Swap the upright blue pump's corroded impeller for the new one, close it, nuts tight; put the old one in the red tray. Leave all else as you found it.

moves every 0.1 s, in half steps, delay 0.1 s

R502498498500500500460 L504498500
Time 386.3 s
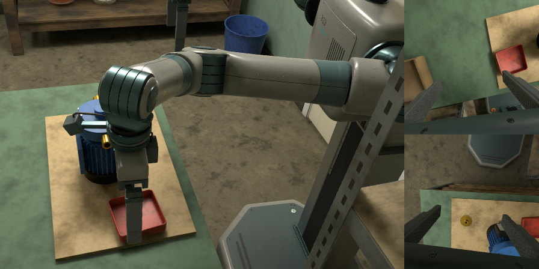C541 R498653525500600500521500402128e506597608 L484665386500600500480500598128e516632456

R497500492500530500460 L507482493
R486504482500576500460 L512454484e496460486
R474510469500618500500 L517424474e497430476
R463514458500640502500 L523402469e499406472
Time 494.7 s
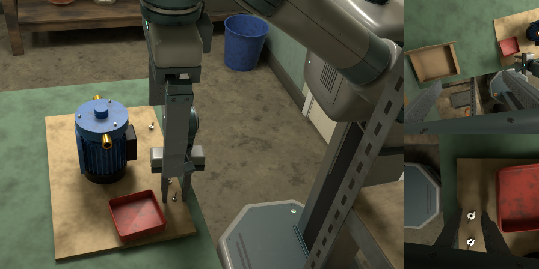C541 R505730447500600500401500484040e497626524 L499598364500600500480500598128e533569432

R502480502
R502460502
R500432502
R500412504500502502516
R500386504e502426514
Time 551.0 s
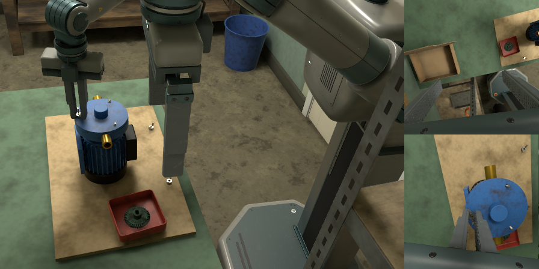C541 R443680467500600500600500499013e496605534 L499598364500600500480500598128e533569432

R502498502500558500527
hold
hold
hold
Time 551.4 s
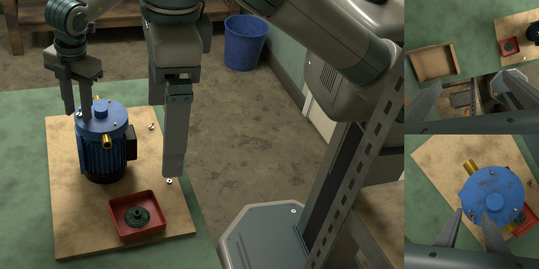C541 R443680467500600500589500455040e497604533 L499598364500600500480500598128e533569432

R504498504
hold
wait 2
R502498504500454500500
R502498504500406500500
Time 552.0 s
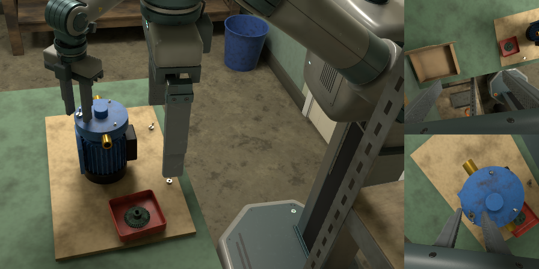C541 R443680467500600500590500456040e497604533 L499598364500600500480500598128e533569432

R502500504500368500500
R502498504500356500500
R502498502500352500500
R504498502498352500500
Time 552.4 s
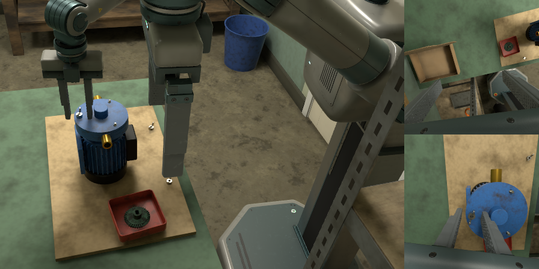C541 R443681467500600500597500523040e496606534 L499598364500600500480500598128e533569432

R504500504500350500500
R504498504500350500500
R502498504500350502500
R502498502498352500500
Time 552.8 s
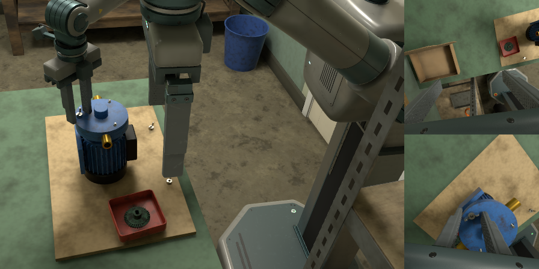C541 R443681467500600500557499582040e496608534 L499598364500600500480500598128e533569432

R502498502498352500500
R502498502500352500500
R502498502500350500500
R502498502500350500500
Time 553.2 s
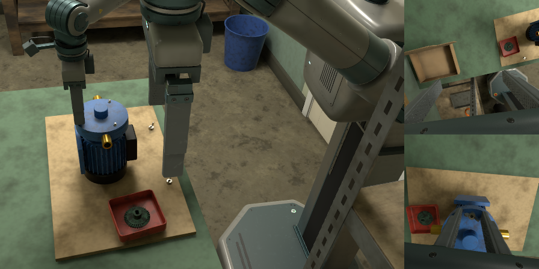C541 R443681467500600500467500594040e495610535 L499598364500600500480500598128e533569432

R502498502500350500500
R504498504500352500500
R502498504500352500500
R502498504500350500500
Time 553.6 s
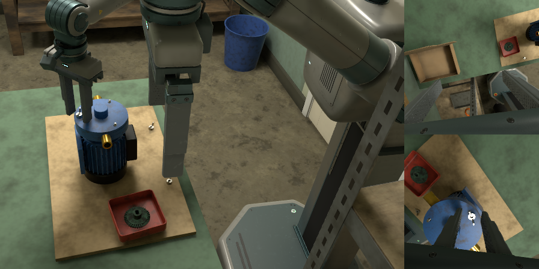C541 R443681467500600500408500538040e495612535 L499598364500600500480500598128e533569432

R502498502500350500500
R502498502500350500500e503506494
R504498502500352500500
R504498504500352500500
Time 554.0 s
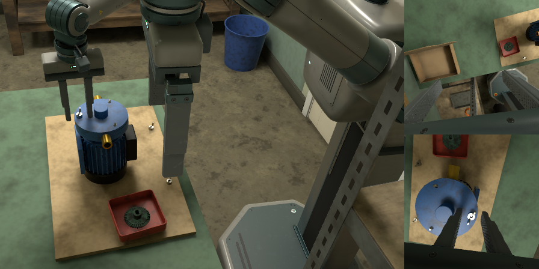C541 R443681467500600500410500457040e495613535 L499598364500600500480500598128e533569432

R504496504500350500500
R502498504500350500500
R502498504500350500500
R502498502500352500500
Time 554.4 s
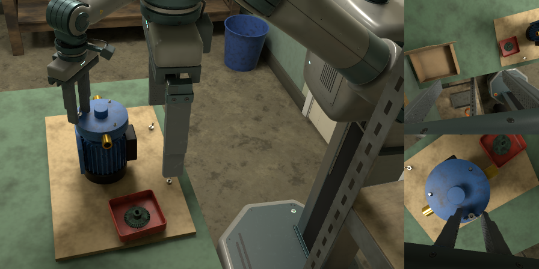C541 R443680467500600500462500407040e494613536 L499598364500600500480500598128e533569432

R502498502500352500500
R502498502500358500500
R502498502500396500500
R502498504500442500460
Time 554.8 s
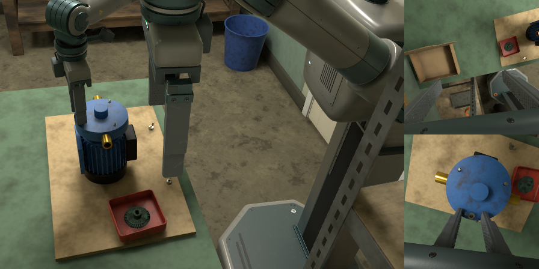C541 R443681467500600500551500414040e494615536 L499598364500600500480500598128e533569432

hold
hold
R504498502
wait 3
R504498502500546500500
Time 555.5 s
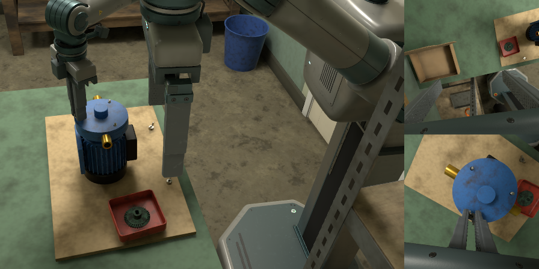C541 R443681467500600500564500423013e494615536 L499598364500600500480500598128e533569432

R504498502500594500500
R504498502500632500500
R504498502500644500500
R504498502500648500500
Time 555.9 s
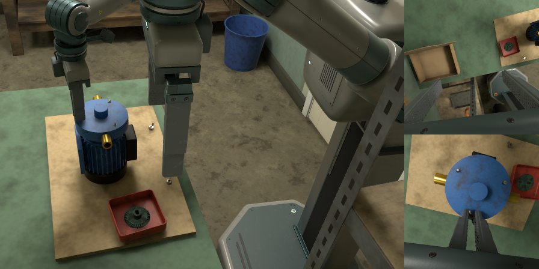C541 R443681467500600500530500405013e494615536 L499598364500600500480500598128e533569432

R504498502500648500500
R504498502500648500500
R504498502500650500500e505490487
R504498502500650500500
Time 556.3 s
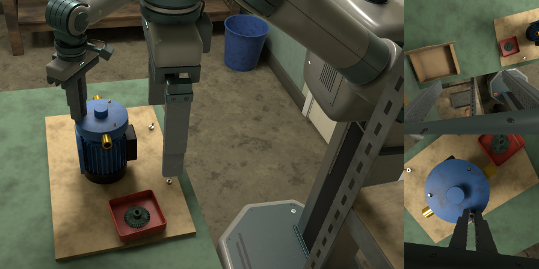C541 R443681467500600500450500413013e494614536 L499598365500600500480500598128e533569432

R504498502500650500500
R504498502500650500500
R504498502500650500500
R502498502500650500500
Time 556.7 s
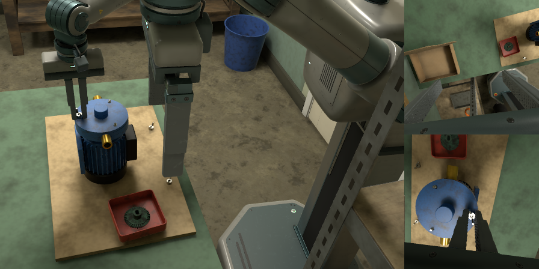C541 R443681467500600500402500480013e495612536 L499598364500600500480500598128e533569432

R502498502500648500500
R502498502500648500500
R502498502500650500500
R502498502500650500500
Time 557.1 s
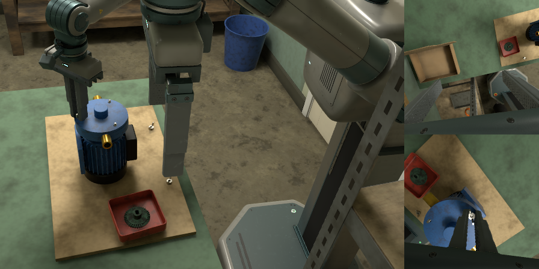C541 R443681467500600500414500550013e495611535 L499598365500600500480500598128e533569432

R502498502500650500500
R502500502500650500500
R502500502500650500500
R502500502500650500500
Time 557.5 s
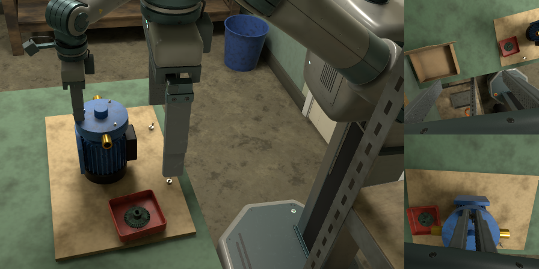C541 R443681467500600500490500600013e495610535 L499598364500600500480500598128e533569432

R502500502500650500500
R502500502500650500500
R502500502500648500500
R502500502500648500500
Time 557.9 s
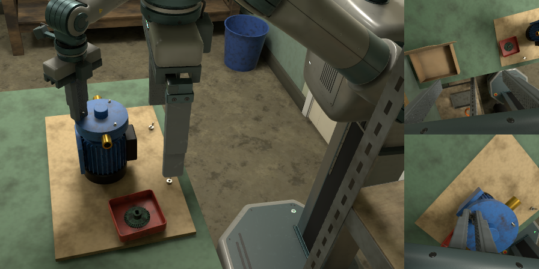C541 R443681467500600500568500574013e496608534 L499598364500600500480500598128e533569432

R502500502500650500500e509486487
R502500502500650500500
R502500502500642500500
R502500502500602500500
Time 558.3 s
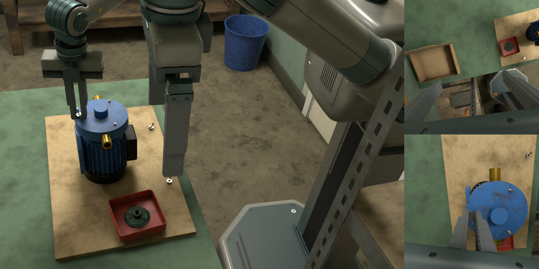C541 R443681467500600500600500499013e496605534 L499598364500600500480500598128e533569432

R502500502500558500527
hold
hold
hold
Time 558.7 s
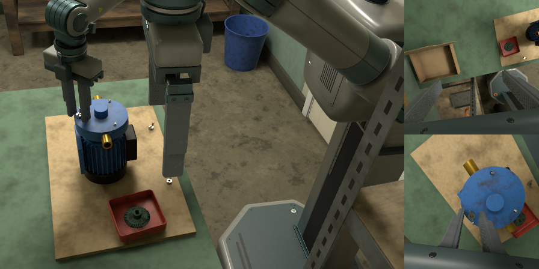C541 R443681467500600500590500456030e497604533 L499598364500600500480500598128e533569432

R504496504
hold
hold
hold
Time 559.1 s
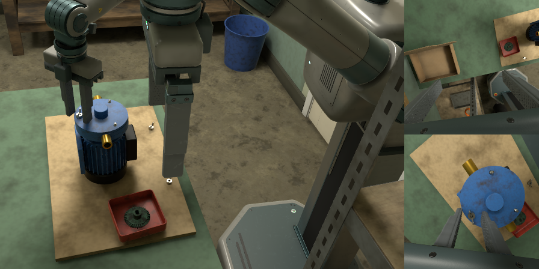C541 R443681467500600500589500455040e497604533 L499598364500600500480500598128e533569432

R502498502500454500500
R502498502500406500500
R504498504500370500500
R502498504500356502500
